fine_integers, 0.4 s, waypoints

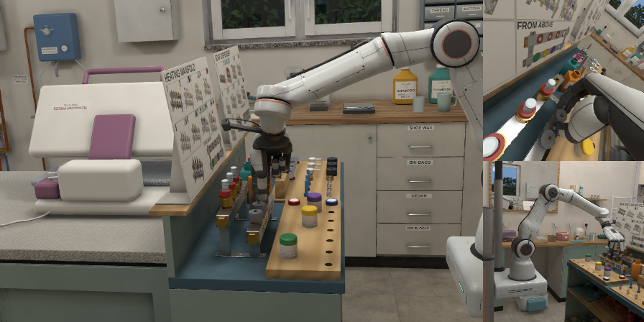R 662 -82 972, 5 4 -100, 16 -99 -3, 32, tips 21 40 177, 34 93 178, 8 93 177, -14 60 81, -32 59 74. Base. Camera 450 1349 1435, 17 -95 -25, -98 -17 -5
66212,-8248,97152,-30987,-2510,-883,3200,2073,3972,17661,3383,9316,17785,847,9288,17738,-1408,6030,8117,-3166,5871,7388,0,0,0

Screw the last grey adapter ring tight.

66097,-8290,97268,-28638,-11941,-541,3199,2083,3948,17661,3382,9333,17784,851,9293,17723,-1413,5972,8229,-3125,5866,7420,-6,-1,-1
